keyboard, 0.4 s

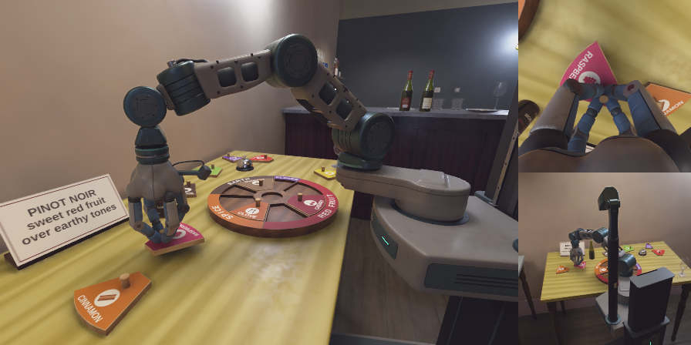R -204 288 472, 0 100 0, -69 0 -72, 8, tips 0 -14 157, 12 0 158, 0 13 157, -15 0 157. Base. Camera 342, 0 31 95, 100 0 0

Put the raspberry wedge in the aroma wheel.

> d52 r42 w34 e23 x8 thumb 0 2 -1 index -3 0 -2 middle 0 -3 -2 ring 3 0 -2
